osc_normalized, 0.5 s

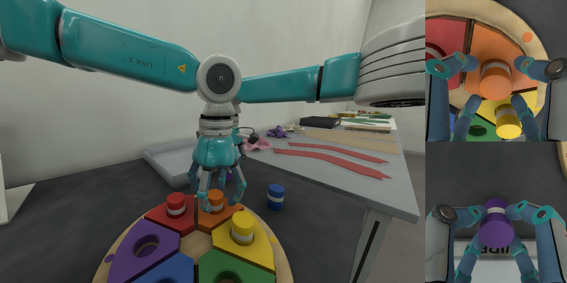R 567 -78 52, 0 0 -100, 16 99 0, 30, tips 0 -22 122, 22 0 123, 0 22 122, -22 0 122. L 418 -28 61, -1 0 -100, 89 -46 -1, 54, tips 0 34 123, 34 0 123, 0 -34 123, -34 0 123. Base. Camera 171 -6 243, 96 -6 -27, -7 -100 0

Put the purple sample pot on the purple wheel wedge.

[0.002, 0.001, 0.301, 0.000, 0.000, 0.000, 0.77, 0.000, 0.000, 0.000, 0.000, 0.000, 0.006, 0.000, 0.000, 0.000, 0.000, 0.000, 0.000, 0.001, 0.000, 0.278, 0.000, 0.000, 0.000, 0.14, 0.000, 0.000, 0.000, 0.000, 0.000, 0.000, 0.000, 0.000, 0.000, 0.000, 0.000, 0.000, 0.000, 0.000, 0.000]
